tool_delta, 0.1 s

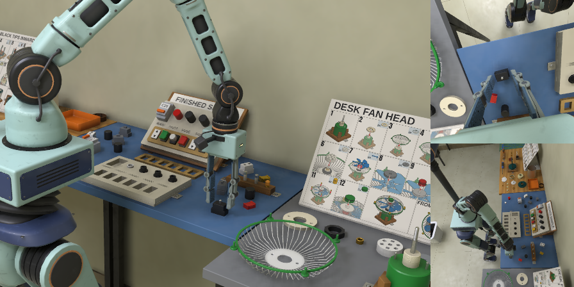R 47 659 1369, 0 100 0, -87 0 49, 46. Base. Camera 704, 2 35 94, 100 -5 0

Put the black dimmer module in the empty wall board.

R500500507500500500500
